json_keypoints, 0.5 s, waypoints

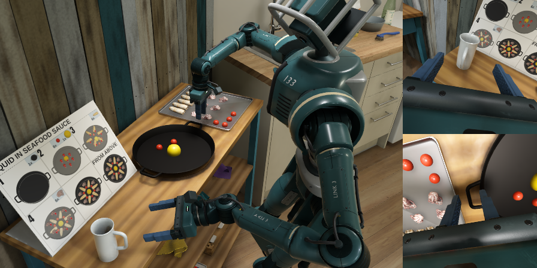R 388 -289 92, 0 0 -100, 39 92 0, 37. L 496 339 134, 97 1 -25, 2 -100 1, 94. Base. Camera 334 1002 871, 3 -83 -56, -100 -4 -1
{"right": {"points": [387.4, -289.5, 211.6, 376.5, -315.6, 91.6, 398.5, -263.3, 91.6]}, "left": {"points": [379.9, 337.3, 164.5, 497.0, 281.9, 135.0, 495.0, 395.9, 133.7]}, "base": [0.0, 0.0, 0.000]}

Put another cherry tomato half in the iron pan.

{"right": {"points": [267.7, -383.1, 191.8, 254.3, -407.8, 71.7, 280.3, -357.4, 71.8]}, "left": {"points": [379.8, 337.2, 165.3, 497.0, 282.0, 135.9, 495.0, 395.9, 134.6]}, "base": [-0.1, 0.0, 0.000]}
